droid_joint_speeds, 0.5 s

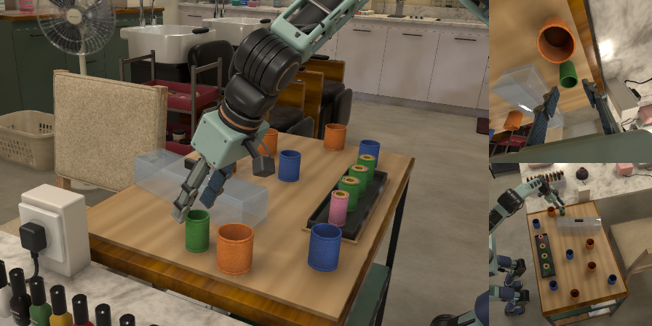R joints -6 51 46 91 -75 55 94, 594 300 93, 45 -9 -89, 18 98 -1, 57. Torso joints 306. Base. Camera 231 885 443, 40 -84 -37, -90 -44 4

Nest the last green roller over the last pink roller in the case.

[-0.02, 0.10, -0.05, 0.03, -0.14, -0.08, 0.11, 0.88, 0.001, 0.000, 0.000, 0.000]
